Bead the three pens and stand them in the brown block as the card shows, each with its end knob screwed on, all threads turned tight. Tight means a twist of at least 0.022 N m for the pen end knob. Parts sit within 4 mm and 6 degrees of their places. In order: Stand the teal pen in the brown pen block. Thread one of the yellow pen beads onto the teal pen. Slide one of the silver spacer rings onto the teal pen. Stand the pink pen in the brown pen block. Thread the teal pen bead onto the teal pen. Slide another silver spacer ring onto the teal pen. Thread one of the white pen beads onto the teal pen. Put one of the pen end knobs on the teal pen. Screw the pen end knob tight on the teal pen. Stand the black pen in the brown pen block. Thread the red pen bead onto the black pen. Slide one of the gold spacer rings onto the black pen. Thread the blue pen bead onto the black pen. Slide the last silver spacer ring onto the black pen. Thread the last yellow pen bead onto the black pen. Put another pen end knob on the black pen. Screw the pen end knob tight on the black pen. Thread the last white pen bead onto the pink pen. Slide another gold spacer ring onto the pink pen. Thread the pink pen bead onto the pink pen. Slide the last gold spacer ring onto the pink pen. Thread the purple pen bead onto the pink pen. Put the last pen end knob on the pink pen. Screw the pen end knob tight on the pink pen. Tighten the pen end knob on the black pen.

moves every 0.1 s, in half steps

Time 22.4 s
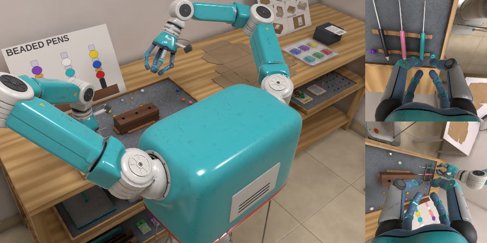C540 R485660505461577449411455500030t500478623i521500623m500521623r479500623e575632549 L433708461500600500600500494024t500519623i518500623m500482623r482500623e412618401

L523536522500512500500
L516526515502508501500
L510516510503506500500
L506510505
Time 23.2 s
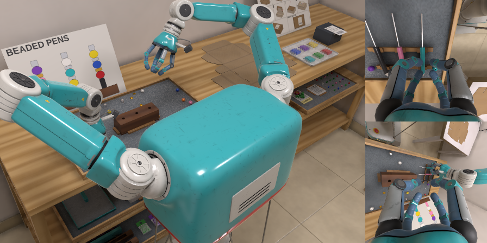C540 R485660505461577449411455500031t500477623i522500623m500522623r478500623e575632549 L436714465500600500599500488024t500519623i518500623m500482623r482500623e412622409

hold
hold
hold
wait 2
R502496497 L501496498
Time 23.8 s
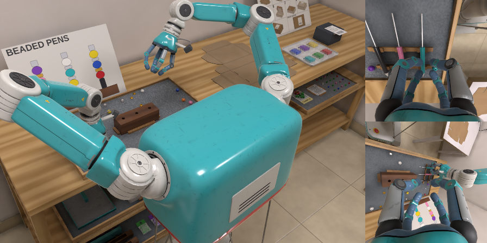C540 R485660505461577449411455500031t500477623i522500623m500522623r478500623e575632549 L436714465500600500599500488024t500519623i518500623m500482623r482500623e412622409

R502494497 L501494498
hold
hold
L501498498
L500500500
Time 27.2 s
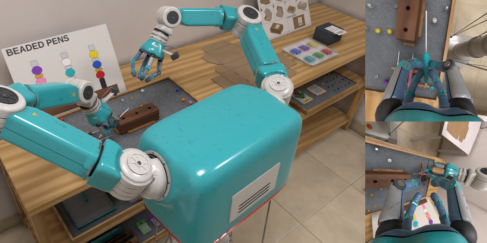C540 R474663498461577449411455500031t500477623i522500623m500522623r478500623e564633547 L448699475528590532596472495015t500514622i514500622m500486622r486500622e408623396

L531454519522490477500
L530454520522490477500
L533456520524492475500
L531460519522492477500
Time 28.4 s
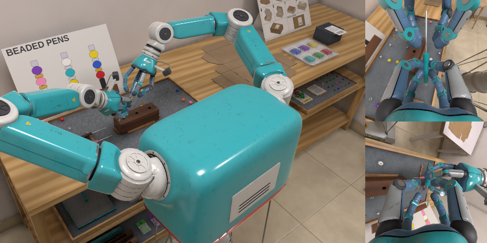C540 R468674491461577449411455500031t500477623i522500623m500522623r478500623e556636546 L461684484547564561583445494015t500514622i514500622m500486622r486500622e406626390

R501498498
hold
hold
hold
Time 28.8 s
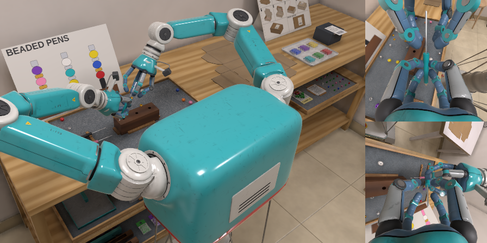C540 R468674491461577449411455500031t500477623i522500623m500522623r478500623e556636546 L461684484547564561583445494015t500514622i514500622m500486622r486500622e406626390

R498502496502502504500t500505500i496500500m500496500r504500500 Lt500493497i489500495m500511495r511500495
R493504492502506507500 Lt500492496i488500494m500512494r512500494
R493502492502506507500t500505500i495500500m500495500r505500500
R495500494501504506500t500505500i495500500m500495500r505500500
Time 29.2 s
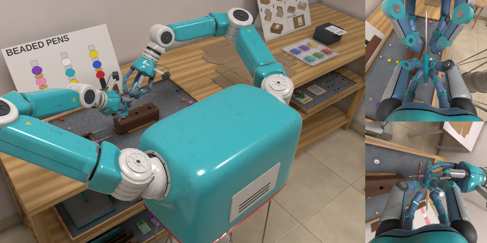C540 R467675490456576452413451502023t500482623i518500623m500518623r482500623e556636546 L461684484547564561583445494014t500514622i514500622m500486622r486500622e406626390

Rt500505500i495500500m500495500r505500500
Rt500505500i495500500m500495500r505500500
Rt500505500i495500500m500495500r505500500
Rt500505500i495500500m500495500r505500500
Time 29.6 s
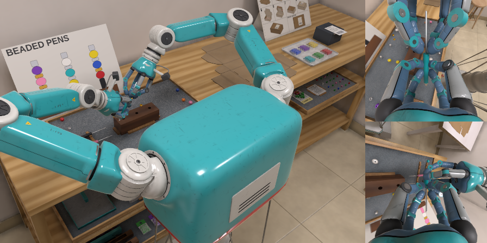C540 R466675490455575452413450503011t500488623i513500623m500513623r487500623e556636546 L461684484547564561583445494014t500514622i514500622m500486622r486500622e406626390

Rt500505500i495500500m500495500r505500500
Rt500505500i495500500m500495500r505500500
Rt500505500i495500500m500495500r505500500
Rt500505500i494500500m500494500r506500500
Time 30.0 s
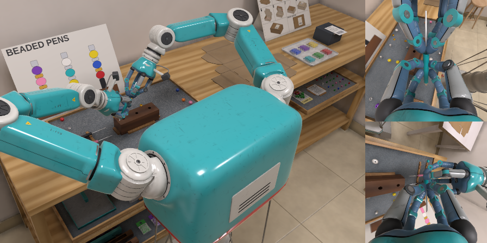C540 R466675490455575452413450503002t500493624i509500624m500509624r491500624e556636546 L461684484547564561583445494014t500514622i514500622m500486622r486500622e406626390

Ri494500499m500494499r506500499
Rt500504497i494500496m500494496r506500496
Rt500507494i491500493m500490493r511500492
Rt500507495i490500493r509500494
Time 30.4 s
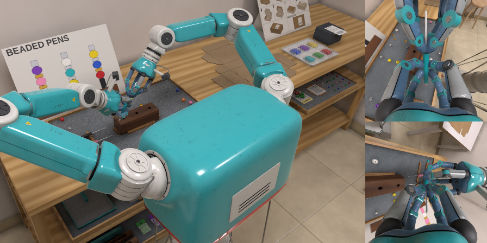C540 R466675490455575452413450503000t500495623i506500623m500506623r494500623e556636546 L461684484547564561583445494014t500514622i514500622m500486622r486500622e406626390

Ri491500494r508500495 Lt500494497i491500496m500509496r509500496
Rt500506497i491500495r507500496 Lt500498499i497500499m500503499r503500499
Lt500501500i501500500m500499500r499500500
Lt500502500i502500500m500498500r498500500
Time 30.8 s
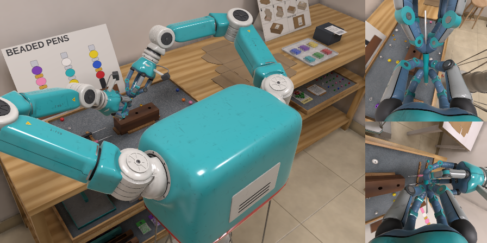C540 R466675490455575452413450503000t500495623i506500623m500506623r494500623e556636546 L461684484547564561583445494017t500515623i515500623m500485623r485500623e406625390

Lt500502500i502500500m500498500r498500500
hold
hold
Li500500499r499500499
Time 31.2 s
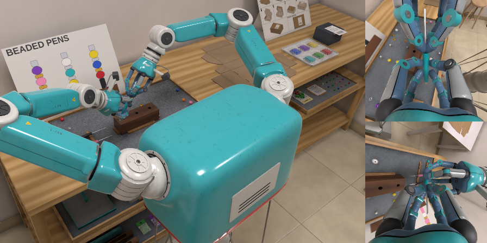C540 R466675490455575452413450503000t500495623i506500623m500506623r494500623e556636546 L461684484547564561583445494020t500516623i517500623m500483623r484500623e406626390

hold
L498492496
R502496501503500500500 L492484487
R501494508506502495500 L480468473
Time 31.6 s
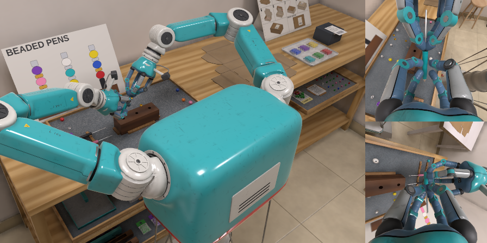C540 R466675490456576453413451502000t500495623i506500623m500506623r494500623e556635546 L459682482547564561583445494020t500516622i517500622m500483623r483500622e406626388

R501490516512504487500 L470458467496498502500t500501500m500499500r500500501
R502494524520504480500 L465474486488488503500i501500501r499500501
R502500534525504476500 L464498511478480506500t500502501
R500508540526504475500e470466473 L465512523472476507500m500499500e517462538
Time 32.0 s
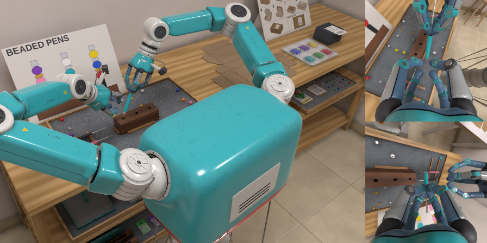C540 R467675497467588467406465499000t500495623i506500623m500506623r494500623e553630542 L451679481539572557585448509022t500518623i518500623m500482623r482500623e407624383

R500510540526506472500 L465514523472474507500i501500500m500499500r499500500
R501512536526506472500 L466516522474474505500
R501514536526506475500 L466518522474476505500
R501516536526506475500 L466518522472476507500
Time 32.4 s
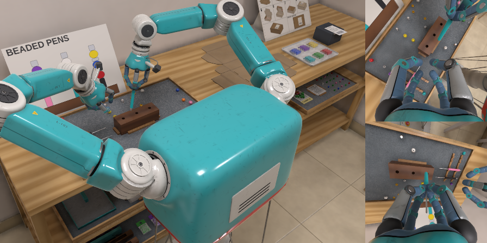C540 R467679506485598486401485498000t500495623i506500623m500506623r494500623e545625536 L443683486525585547583456535024t500519623i519500623m500482623r481500623e410618393

R501516531526504475500i490500495m501492496r506500497 L467518520474476508500
R502514521520504480500m501492496 L469518521474476508500
R500510513514502488500m501492495 L468520523472474507500
R501508506508502493500m501491495r507500496 L468522523472474507500
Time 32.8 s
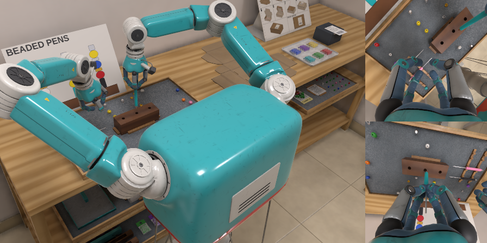C540 R467682511498600499400498499000t500495623i505500623m500506623r494500623e539624531 L435688491513594532575470558024t500519623i519500623m500482623r481500623e414615405

R500504500505502496500m501491495 L466522522475476506500
R501500498m501491495 L467522520475476506500
Ri491500494m501491495 L469522521472476507500e526506565
Rm501491495 L469524521472476507500e528512566
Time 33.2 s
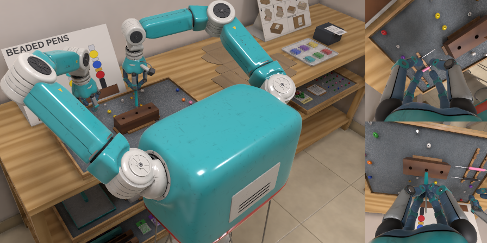C540 R467683511500600501400500500000t500495623i505500622m500506623r493500623e538624530 L428694495504599514564487576024t500519623i519500623m500482623r481500623e419616418

Rm501491495 L471524518475476506500
L480520513482482504500
L488512509488488503500
L495506504493494502500
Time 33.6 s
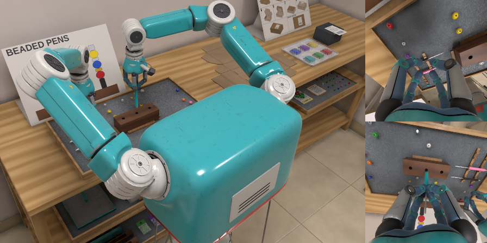C540 R467683511500600501400500500000t500495623i505500622m500506623r493500623e538624530 L423698498500600501554499584024t500519623i519500623m500482623r481500623e423620428

L500502500496498502500
L498500499499498502500
hold
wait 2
R501500498
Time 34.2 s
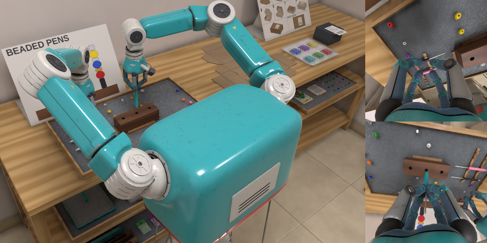C540 R467683511499600501400499500000t500495623i505500622m500506623r493500623e538624530 L423699498500600500553500585024t500519623i519500623m500482623r481500623e424621430

R501504498e498496496
R501508498503498500500
R501506498
R501508498502500501500
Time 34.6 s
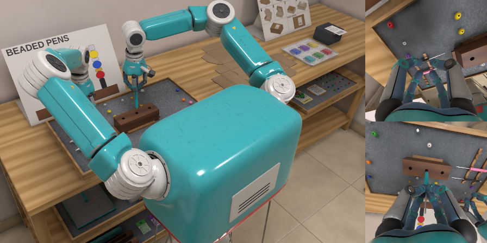C540 R467685511500600502400500499000t500495623i505500622m500506623r493500623e537623530 L423699498500600500553500585024t500519623i519500623m500482623r481500623e424621430

R502508497
R502508497503500500500
R501508498
R501508498502500501500
